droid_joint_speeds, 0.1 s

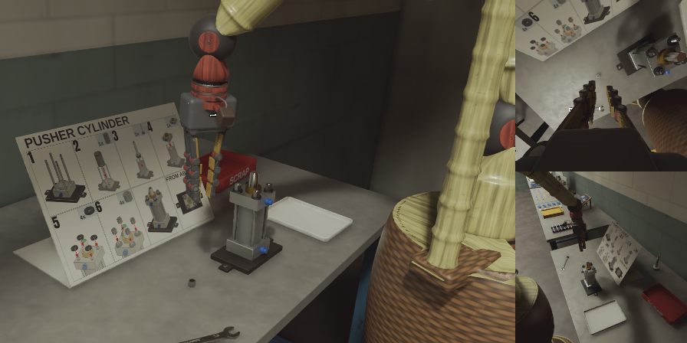R joints -49 8 30 100 0 41 56, 370 393 207, 1 1 -100, -13 -99 -1, 22. Torso joints 262. Base. Camera -470 909 641, 74 -56 -37, -58 -81 9

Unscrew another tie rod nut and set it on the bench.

[0.36, -0.47, 0.08, 0.47, -0.08, -0.13, 0.08, 0.83, 0.000, 0.000, 0.000, 0.00]
